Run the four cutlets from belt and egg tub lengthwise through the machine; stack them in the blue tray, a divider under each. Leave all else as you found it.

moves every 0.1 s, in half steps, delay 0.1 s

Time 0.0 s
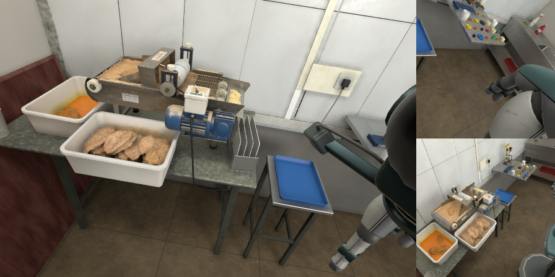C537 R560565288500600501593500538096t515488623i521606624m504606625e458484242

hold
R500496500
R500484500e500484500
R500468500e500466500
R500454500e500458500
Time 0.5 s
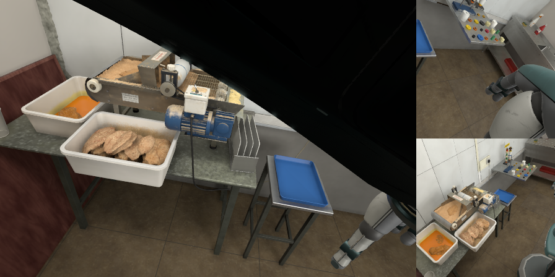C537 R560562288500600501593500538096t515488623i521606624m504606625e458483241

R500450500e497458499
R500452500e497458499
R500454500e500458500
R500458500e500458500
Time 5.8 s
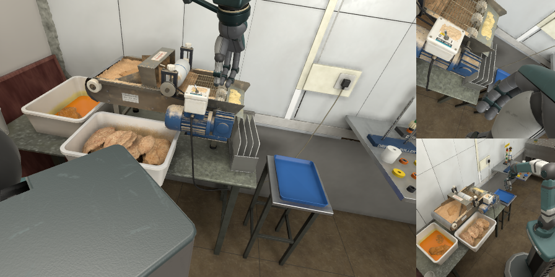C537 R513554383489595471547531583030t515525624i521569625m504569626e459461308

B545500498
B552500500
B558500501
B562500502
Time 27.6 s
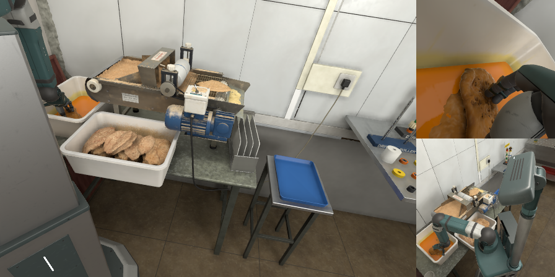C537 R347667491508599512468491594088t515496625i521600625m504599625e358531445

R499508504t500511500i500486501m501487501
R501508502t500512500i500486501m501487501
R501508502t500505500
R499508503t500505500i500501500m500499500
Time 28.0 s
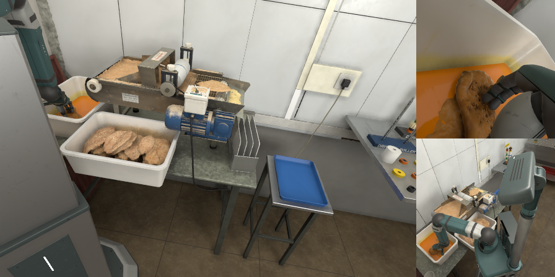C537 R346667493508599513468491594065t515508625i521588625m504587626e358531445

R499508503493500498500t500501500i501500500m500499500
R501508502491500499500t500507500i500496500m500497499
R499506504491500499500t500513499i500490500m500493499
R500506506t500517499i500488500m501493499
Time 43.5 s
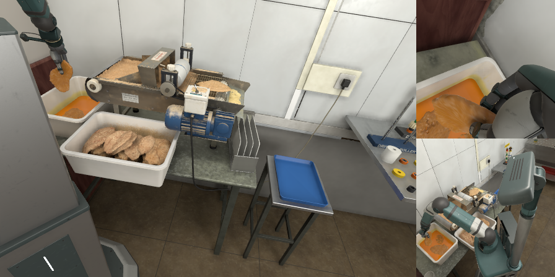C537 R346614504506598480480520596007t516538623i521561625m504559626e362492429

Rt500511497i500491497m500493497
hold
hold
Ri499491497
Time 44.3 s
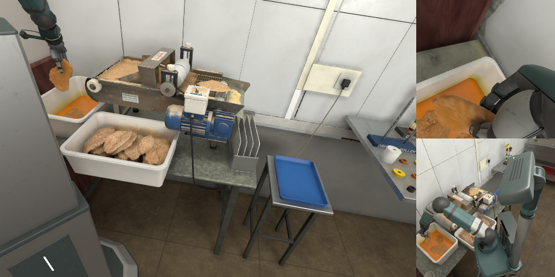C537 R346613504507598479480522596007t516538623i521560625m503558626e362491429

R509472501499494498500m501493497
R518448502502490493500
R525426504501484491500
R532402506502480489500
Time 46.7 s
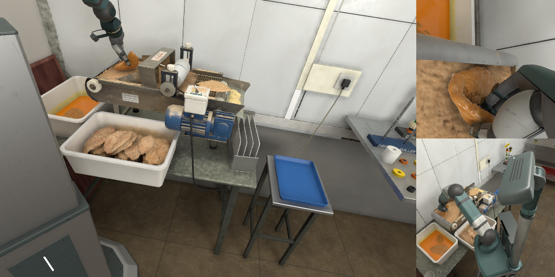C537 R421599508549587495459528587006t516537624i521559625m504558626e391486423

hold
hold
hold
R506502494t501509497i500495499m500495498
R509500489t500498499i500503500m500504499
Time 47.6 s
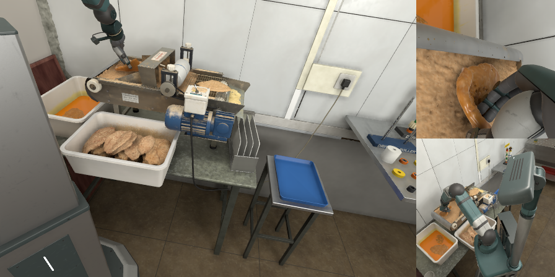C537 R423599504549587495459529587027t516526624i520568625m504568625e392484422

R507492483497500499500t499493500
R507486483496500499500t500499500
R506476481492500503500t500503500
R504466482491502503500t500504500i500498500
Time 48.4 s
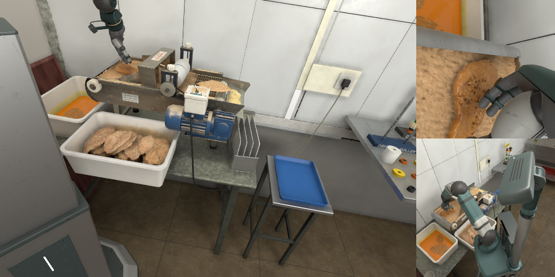C537 R424589496547587486460535585041t515519624i521575625m504575625e391478415

R499424477489516510500
R502420461491528511500
R505422446496540514500
R507426432501548515500
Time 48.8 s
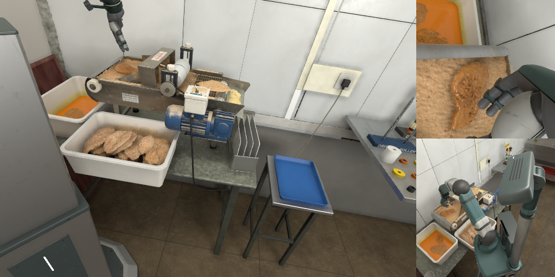C537 R423574491539589474467539586041t515519624i521575625m504575625e390472408

R509432427504552513500
R510440429506552513500
R509450440506544511500
R507462453503534509500
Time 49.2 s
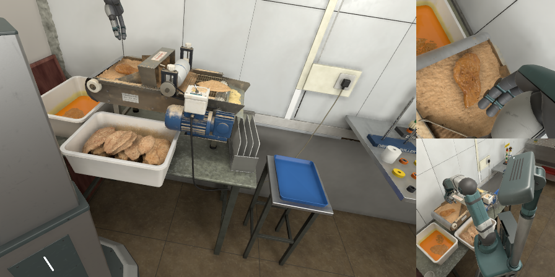C537 R424559475518592466497535594041t515519624i521575625m504575625e387464392

R506476468500524506500
R506484481501514504500
R503492490501506502500
hold
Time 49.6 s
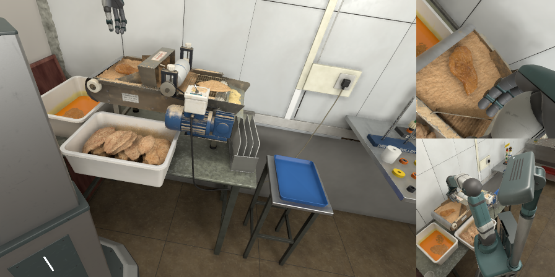C537 R425553468507594466514533593041t515519624i521575625m504575625e385461384

hold
hold
R503510508501502502500t500504500i500496500m500495500
R501522516499508503500
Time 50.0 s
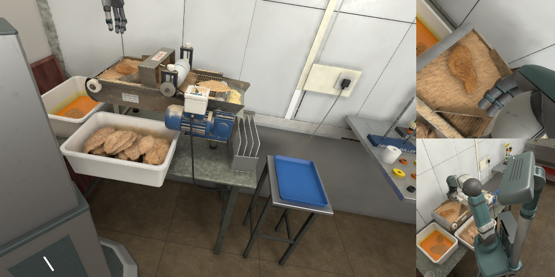C537 R425553468506594466515533593041t515519624i521575625m504575625e384461384

R502542531498514507500t500504500i500496500
R505560545499522509500t500501500i499500500m500499500
R507578559499528511500t500506499i500497500m500498500
R508590567498532511500t500501500i500499500m500499500
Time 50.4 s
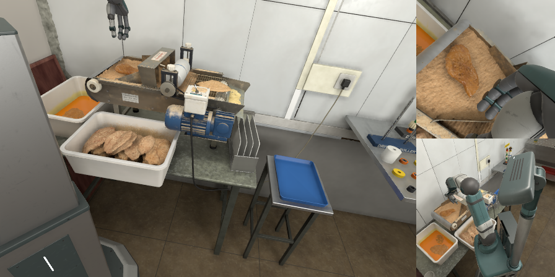C537 R425561474498594465523535591033t515523624i521570625m504570625e388464393

R507596571498534513500t500506499i500496499m500497499
R507596570498534511500t500501500i500499500m500499500
R505586558499530509500t500499501i500501501m500501501
R504576543498524507500t500497501m500502501
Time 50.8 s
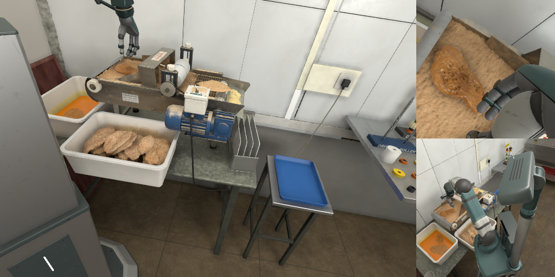C537 R426581488481591464541540582026t515527624i521568624m504568625e396477412

R502560525499514504500
R500548513
R499536504502502499500
R500528500502500499500
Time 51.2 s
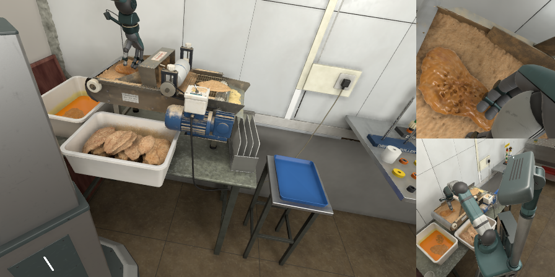C537 R426595495473590466549543576030t515524624i521570626m504569626e399487421

R503516503499496498500
R507506508499488498500
R510504516499478496500
R514504523498468494500
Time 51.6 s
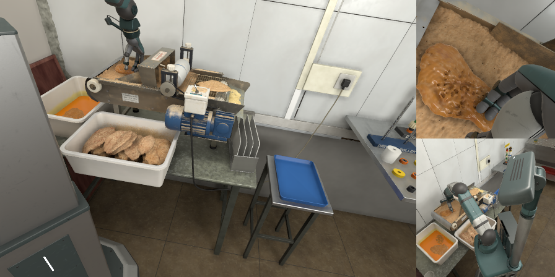C537 R427598496476591465546542578028t515524624i521567625m504568625e400489423

R518502528497464492500i500504500m500502500
R518500528497464492500
R513500521496472495500i500505501m500503501
R508500512497484497500i500505501
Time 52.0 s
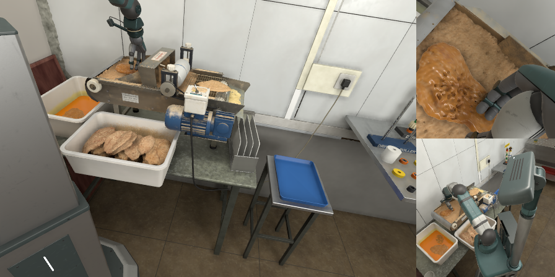C537 R431599501489591459528542586028t515524624i521567625m504568625e401494426

R504490507499492498500i500506501
R501480502
R499466496i500502501
R497454492502502499500i500498500m500499500
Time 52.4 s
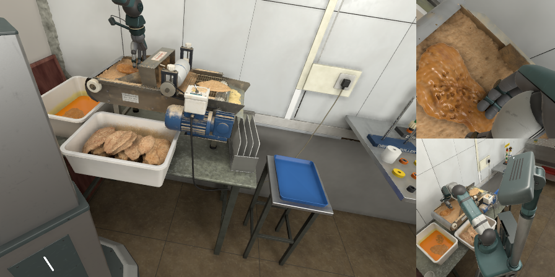C537 R432597503494590457521543588032t515524624i521572626m504570626e402495427

R494448481504504499500i500497500
R490442470504506499500
R483430457504508501500
R479418444506508500500
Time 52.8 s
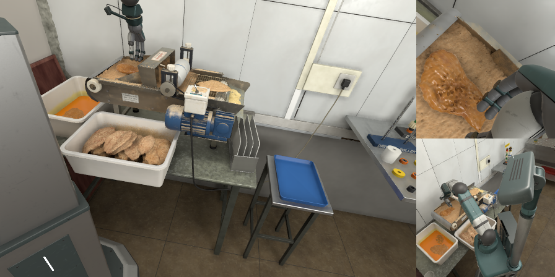C537 R431586499493591460524541588031t515524625i521570626m504570626e399487421

R479414433506504498500
R481414426505498496500
R484420423504488494500
R489428424501482491500
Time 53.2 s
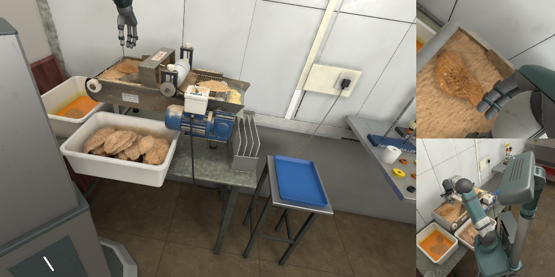C537 R426568485494593465527535589031t515524625i521570626m504570626e392471404

R491442431499482492500
R493456443500484494500
R498470463498488494500
R501482478499492496500
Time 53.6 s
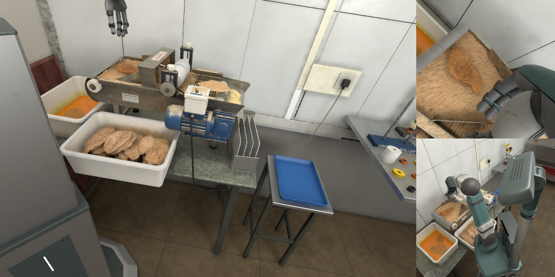C537 R424555471504594467518532593031t515524625i521570626m504570626e386462387

R501492491
hold
R500500500
hold
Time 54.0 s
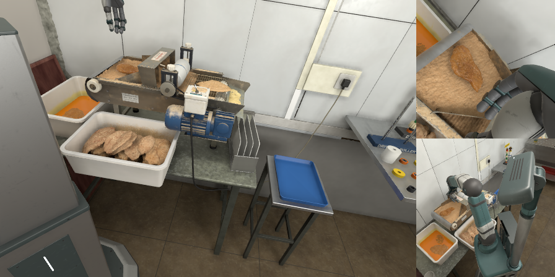C537 R425553468507594467515532593031t515524625i521570626m504570626e384460384

hold
B496500505
B489500515
B480500528
R501498496 B472499539
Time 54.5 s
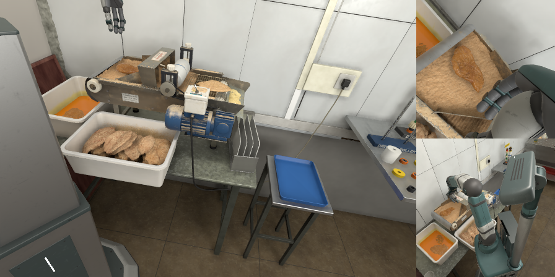C537 R423553467507594466513533594031t515524625i521570626m504570626e385461383

B465498548
B459498556
B454497562
B449497570
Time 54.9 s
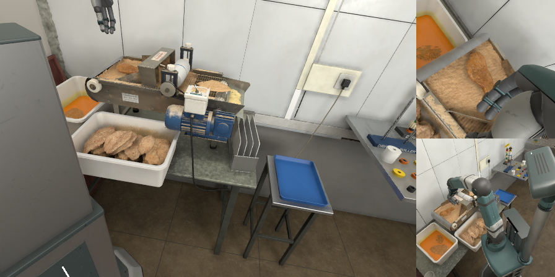C537 R418553462512594468500532595031t515524625i521570626m504570626e391460373

R500500500 B446496574
B444496576
B443496577
B443496576
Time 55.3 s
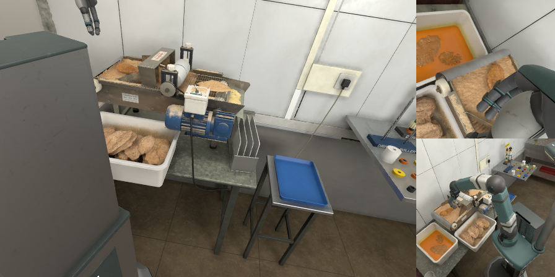C537 R410553451519594471479532592031t515524625i521570626m504570626e404460359

B445496575
B447496572
B451496567
B456497559
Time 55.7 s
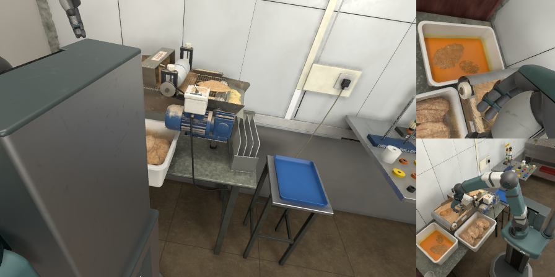C537 R405553440525594476458532585031t515524625i521570626m504570626e421460348

B462498550
B469498542
R498500501 B476498533
R498500501 B483499521
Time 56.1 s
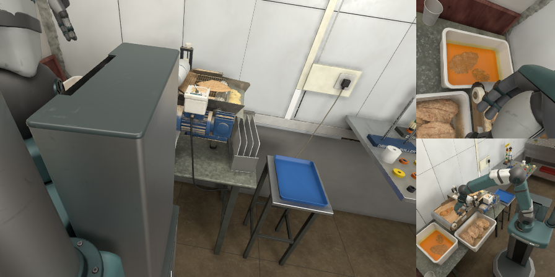C537 R403553431528594481445532577031t515524625i521570626m504570626e433460343

B492499509
R499500503 B496499503
B494499502
R500500500 B487499502
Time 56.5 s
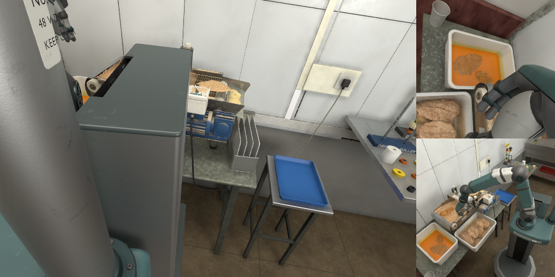C537 R404553429529594482442532575031t515524625i521570626m504570626e437460342

B480499500
B473499497
B467499494
B461500493
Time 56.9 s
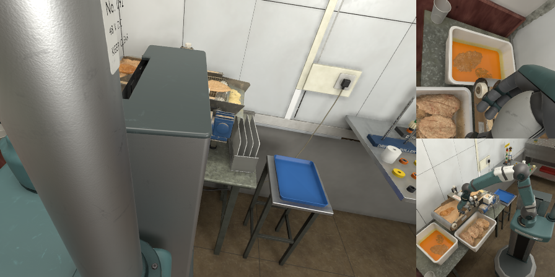C537 R411553429529594482441532574031t515524625i521570626m504570626e445460342

B455500493
B450500494
B445500494
B441501493
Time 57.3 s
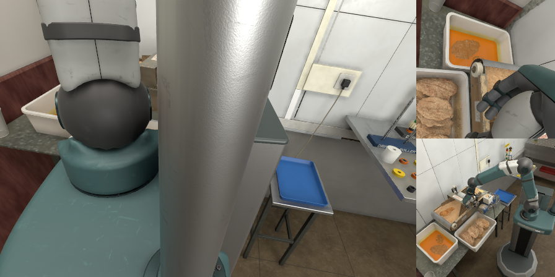C537 R431553429529594482442532575031t515524625i521570626m504570626e464460343

B437501493
B434501495
B431501496
B429501496
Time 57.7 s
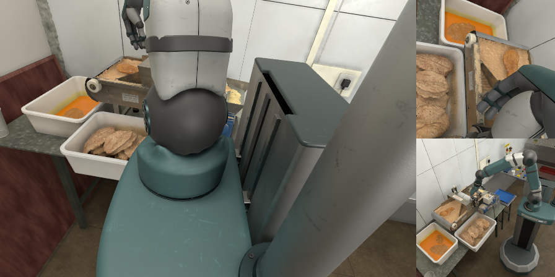C537 R459553431529594482443532575031t515524625i521570626m504570626e492460344

B428501496
B428501497
B428501498
B428501498
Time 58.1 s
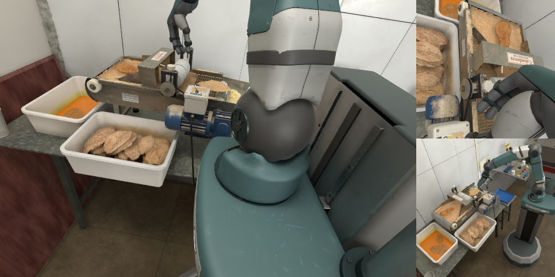C537 R491553431529594481443532576031t515524625i521570626m504570626e523460344

B429501498
B431501499
B434501500
B437501500
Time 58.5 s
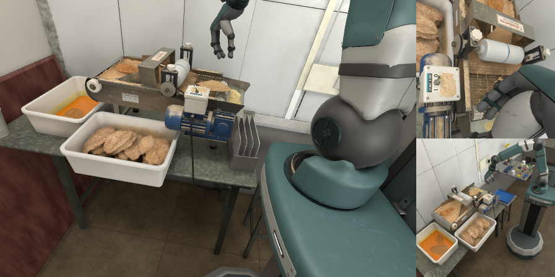C537 R524553432529594481444532576031t515524625i521570626m504570626e555460345

B440500500
B445500501
B450500500
B455500499
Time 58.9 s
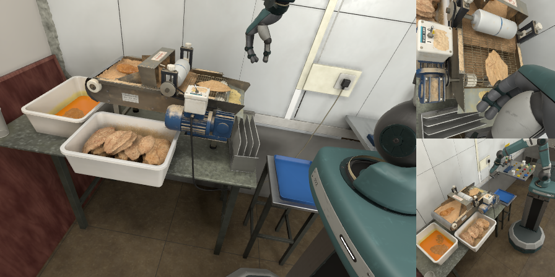C537 R550553432528594481444532576031t515524625i521570626m504570626e581460344

B460500499
B466500499
B473500499
B479500499
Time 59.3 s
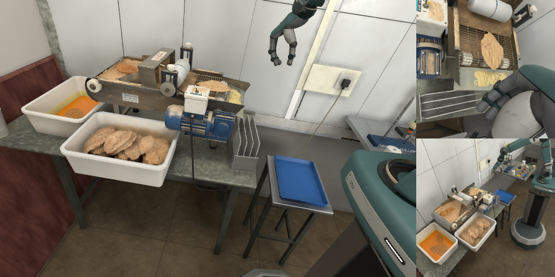C537 R568553432528594481444532577031t515524625i521570626m504570626e599460344

B486500499
B492500500
hold
hold
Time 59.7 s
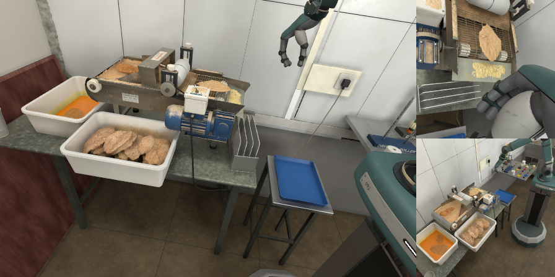C537 R575553432528594481445532577031t515524625i521570626m504570626e605460344

hold
hold
hold
Rt500499500i500502500m500499499
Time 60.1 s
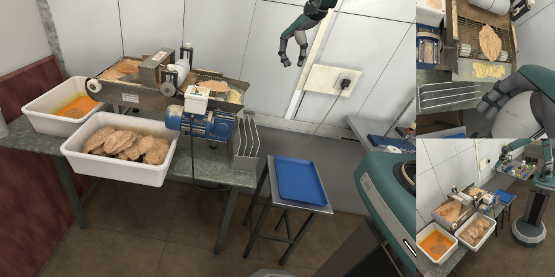C537 R575553432529594481445532577031t515524625i521570626m504570626e605460344

Rt500492502i499510502m500491494
Rt500482502i497521502m501478477
Rt500471499i495530498m501477462
Rt501475498m502486462
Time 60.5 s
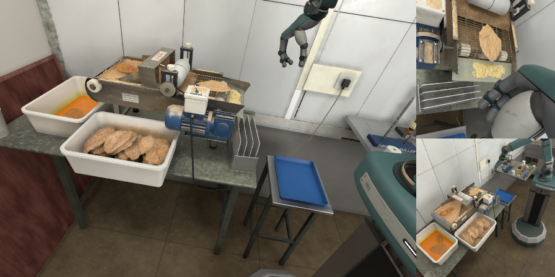C537 R575553432529594481445532577038t515516626i520581628m504558617e605460344

Rt500482497i497515496m501497475
Rt500490498m501499490
Rm500499494
Rm500499496
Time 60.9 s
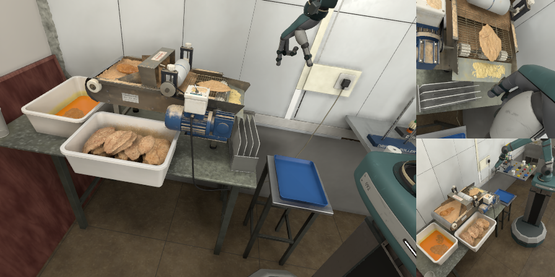C537 R575553432529594481445532577070t515490624i515605624m506545578e606460344

Rt500505501i500494501
R499506498502498499500t500516501i500482502
R499516496506494500500
R497532491513486500500t500512500i500487500
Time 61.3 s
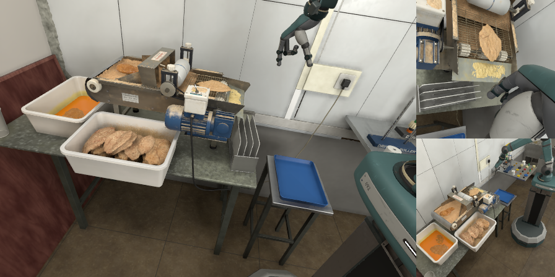C537 R575553432529594482444532576061t515495624i515598625m506544575e606460344

R497548484518478498500t500511500i500489500
R495570480524470496500t500514500i500489500
R494590477532464495500t500512500i500488500
R493604473538460494500t500510500i500488500
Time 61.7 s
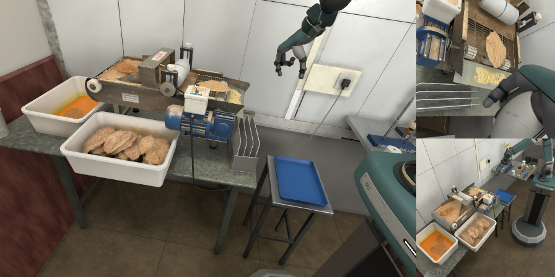C537 R574564430531595499433523570036t515511625i515580626m506544575e606460342

R492612469541458490500t500509500i500488500
R491616467543458490500t500509500i500488500
R492616469545460489500t500510500i500494500
R492620471548462486500t500511500i500494500
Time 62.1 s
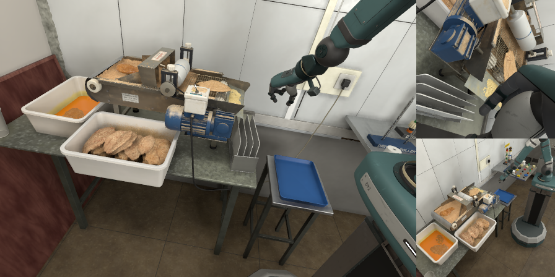C537 R573587425532588536415510552017t515523625i515566626m506543574e601463350

R494620475550464485500t500502499i500495499
R491618480551470487500t500501500i500497500
R491616486551474489500t500503499i500496499
R490612491552478491500t501509498i501492498m500500498
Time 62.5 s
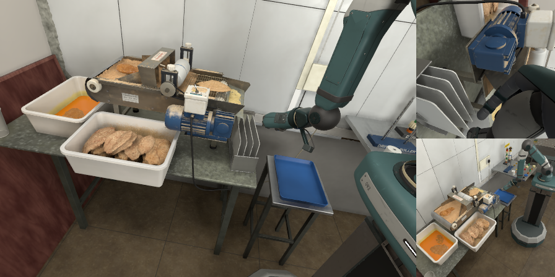C537 R572612421526565572405505530007t515530624i516560625m506543574e586485378

R492610496552484493500t500502500i500498500m500500499
R493598498547488497500t501504499i501495499m500500498
R492578503539492497500t499497501i499504501m500500501
R494558502529494499500t499499501i499504501
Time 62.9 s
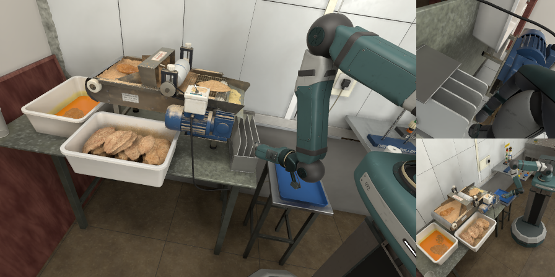C537 R570634421518533593402502519000t516535624i516555625m506543573e575529395

R496536501519498500500i499505501
R496518501510498499500
R498506501
hold
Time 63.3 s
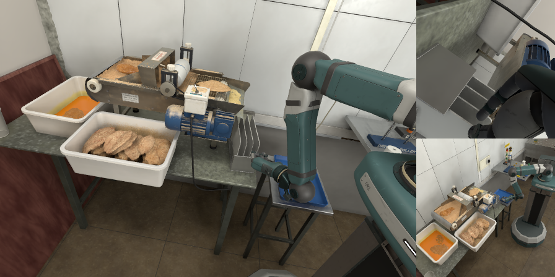C537 R569642421516517597401500516002t515534625i516559625m506544574e574547396

hold
R499500503
R501500508500502500500
R501500516
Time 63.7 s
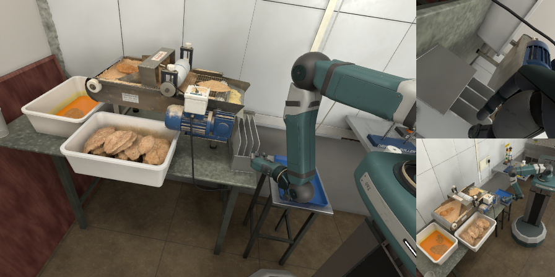C537 R569642422516517597401500516002t515534625i516559625m506544574e573547396

R502500525498504501500
R501502529498504501500
R503502527500504500500
R505500521500504500500
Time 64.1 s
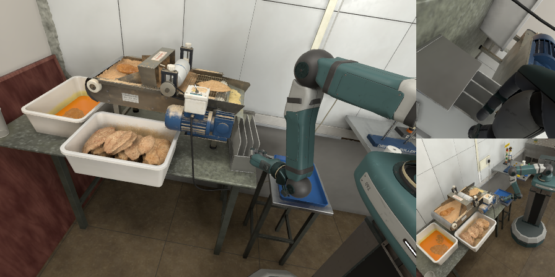C537 R569643427518518597402500519002t515534625i516559625m506544574e575545397

R506500517
R507500515500504500500
R506500511
R505500509
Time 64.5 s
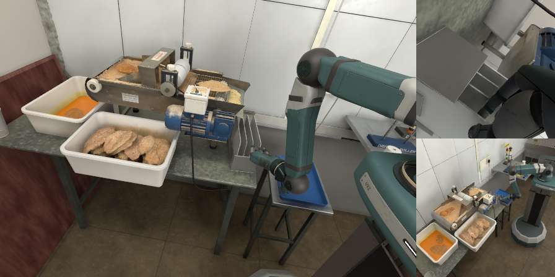C537 R571643431521517596402500521002t515534625i516559625m506544574e577544398

hold
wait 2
Rt500506500
hold
Rt500506500
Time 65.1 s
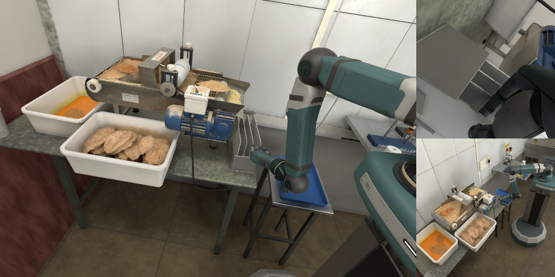C537 R571643431521517596402500522002t515535625i516560626m506544574e578544398

Rt500505500
Rt501506498i501492498m500500499
Rt502515493i503483493m500500497
Rt503523488i505474488
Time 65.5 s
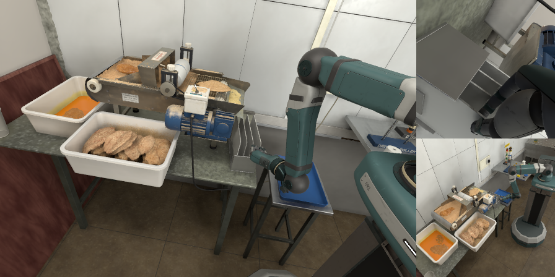C537 R571643431521517596402500522000t515542624i516559626m506544574e578544398

Rt503524487i505474487m500500497
Rm500500497
R502490499m500500497
R502478499m500500497
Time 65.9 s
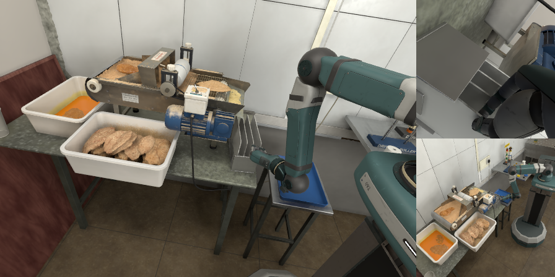C537 R571643431521517596402500522000t516544623i516556624m506544570e578544398

R504462499m500500497
R506452500500502500500
R506442500m500500497
R504438501
